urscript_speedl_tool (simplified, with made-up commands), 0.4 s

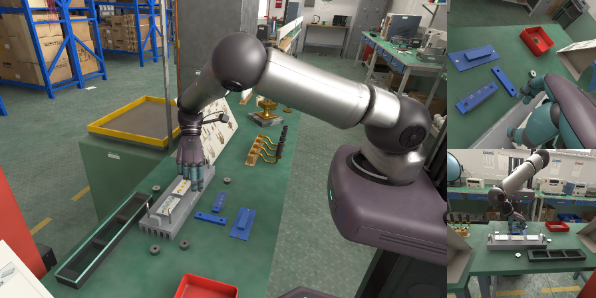R -61 482 650, 0 100 -2, 11 -2 -99, 47, tips 15 16 124, 24 78 126, 6 78 125, -10 41 65, -22 40 58. Base. Camera 1376, 2 49 87, 100 -4 0

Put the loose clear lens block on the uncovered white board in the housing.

speedl(in_tool([0.061, 0.005, 0.017, 0.01, -0.03, 1.63]), a=5)
rq_move(129)
set_thumb([0.000, 0.000, 0.000])
set_index([0.000, 0.000, 0.000])
set_middle([0.000, 0.000, 0.000])
set_ring([0.000, -0.003, -0.001])
set_little([-0.001, -0.003, 0.002])
set_base([0.000, 0.000, 0.000])
